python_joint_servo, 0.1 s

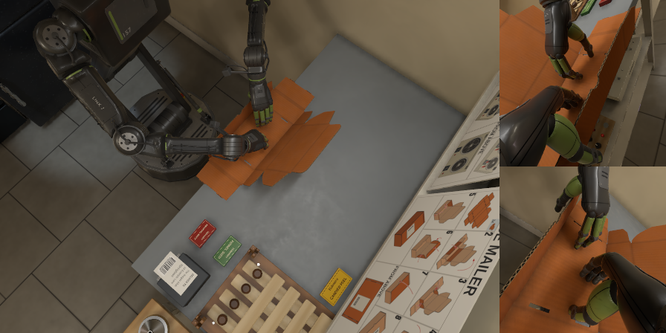R joints 58 14 -65 59 81 -62 -50, 547 -14 819, 1 -5 -100, 15 99 -4, 52, tips 15 14 124, 20 81 125, 4 79 125, -12 81 122, -28 82 109. L joints 51 43 -74 102 47 -52 23, 474 118 819, -3 3 -100, -78 62 4, 91, tips 16 5 124, 20 -103 125, 4 -100 125, -13 -103 122, -28 -102 103. Torso joints 448. Base. Camera 802 -403 1982, -17 27 -95, 80 60 3
right.servo_j([1.007, 0.250, -1.133, 1.029, 1.409, -1.077, -0.875])
right.gripper.move(0.052)
right.move_thumb(0.015, 0.014, 0.124)
right.move_index(0.020, 0.081, 0.125)
right.move_middle(0.004, 0.079, 0.125)
right.move_ring(-0.012, 0.081, 0.122)
right.move_little(-0.028, 0.082, 0.109)
left.servo_j([0.883, 0.751, -1.284, 1.783, 0.822, -0.905, 0.401])
left.gripper.move(0.091)
left.move_thumb(0.016, 0.005, 0.124)
left.move_index(0.020, -0.103, 0.125)
left.move_middle(0.004, -0.100, 0.125)
left.move_ring(-0.013, -0.103, 0.122)
left.move_little(-0.028, -0.102, 0.103)
torso.move(0.448)
base.move(0.000, 0.000, 0.000)

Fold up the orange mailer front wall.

right.servo_j([1.005, 0.238, -1.147, 1.007, 1.401, -1.084, -0.880])
right.gripper.move(0.054)
right.move_index(0.022, 0.087, 0.126)
right.move_middle(0.004, 0.080, 0.125)
left.servo_j([0.887, 0.730, -1.301, 1.743, 0.854, -0.928, 0.381])
left.gripper.move(0.095)
left.move_thumb(0.016, 0.005, 0.125)
left.move_middle(0.004, -0.108, 0.127)
left.move_ring(-0.013, -0.104, 0.122)
